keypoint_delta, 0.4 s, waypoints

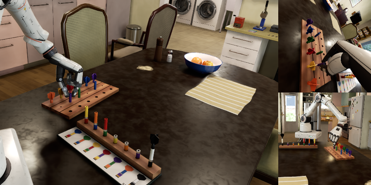R -252 597 1116, 9 97 -24, 93 1 36, 0, tips 21 51 176, 23 79 178, 9 62 93, -14 58 83, -30 58 75. Camera 659, 5 45 89, 99 -11 0

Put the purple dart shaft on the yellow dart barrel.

R499496500503500501504500501t501508498i501493498m500501497r499500498l500501499
